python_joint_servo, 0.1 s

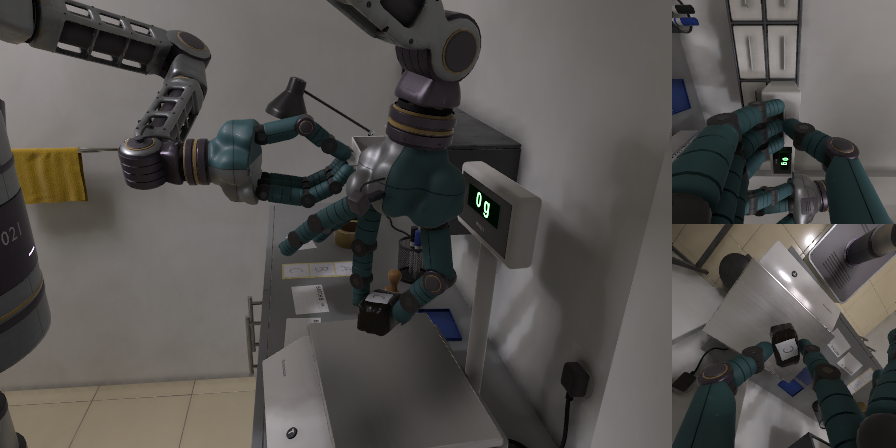R joints 16 60 23 74 138 -63 67, 776 -202 1103, -13 6 -99, -71 69 14, 43, tips 0 -34 235, 37 164 206, 0 38 252, -37 164 206. L joints 45 89 41 131 149 96 -75, 734 74 1229, 100 1 -1, 1 -1 100, 0, tips 0 12 231, 37 -11 234, 0 -12 234, -37 -11 234. Torso joints 366. Camera 644 -844 1484, 9 92 -38, 100 -9 0
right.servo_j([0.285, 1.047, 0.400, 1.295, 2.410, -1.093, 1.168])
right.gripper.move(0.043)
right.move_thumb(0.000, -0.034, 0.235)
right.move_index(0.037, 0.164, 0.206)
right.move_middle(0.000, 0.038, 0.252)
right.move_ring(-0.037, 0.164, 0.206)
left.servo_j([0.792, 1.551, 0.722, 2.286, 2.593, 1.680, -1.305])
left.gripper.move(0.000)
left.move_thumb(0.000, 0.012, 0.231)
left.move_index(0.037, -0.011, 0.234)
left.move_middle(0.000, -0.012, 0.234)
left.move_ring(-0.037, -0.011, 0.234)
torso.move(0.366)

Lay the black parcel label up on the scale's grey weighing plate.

right.servo_j([0.301, 1.100, 0.380, 1.296, 2.378, -1.024, 1.176])
right.gripper.move(0.028)
right.move_thumb(0.000, -0.028, 0.234)
right.move_middle(0.000, 0.027, 0.251)
left.servo_j([0.792, 1.551, 0.720, 2.288, 2.586, 1.681, -1.304])
left.gripper.move(0.001)
left.move_thumb(0.000, -0.002, 0.225)
left.move_index(0.037, 0.001, 0.229)
left.move_middle(0.000, 0.001, 0.228)
left.move_ring(-0.037, 0.002, 0.228)
